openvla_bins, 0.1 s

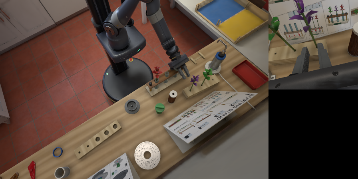R 315 -82 958, 51 85 11, -84 52 -14, 21. Base. Camera 1815, -10 -40 -91

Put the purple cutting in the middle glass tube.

133 136 125 128 128 128 48 128 128 128
